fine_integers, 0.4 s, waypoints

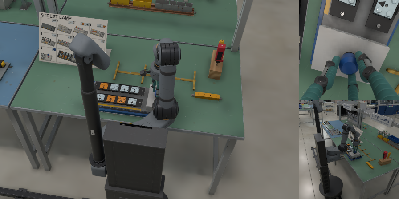R 426 -33 108, 0 0 -100, 49 87 0, 38. Base. Camera -782 -119 1453, 65 7 -76, 15 -99 3
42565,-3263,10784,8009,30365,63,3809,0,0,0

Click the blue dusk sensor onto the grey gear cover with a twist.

42564,-3235,9769,8001,30378,73,2954,1,-5,0
